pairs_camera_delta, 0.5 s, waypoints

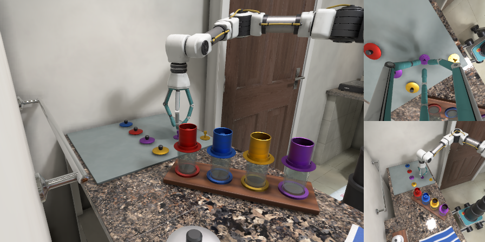R -14 15 916, -1 93 35, 83 21 -51, 22, tips 0 -18 199, 15 9 199, -15 9 199. Base. Camera 1310, 1 -94 -35

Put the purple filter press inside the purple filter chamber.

position x=+0 y=+19 z=+7 grip=+1 thumb thumb_x=+0 thumb_y=+0 thumb_z=+0 index index_x=+0 index_y=+0 index_z=+0 middle middle_x=+0 middle_y=+1 middle_z=+0 | base forward=+0 left=+0 turn_left=+0.0
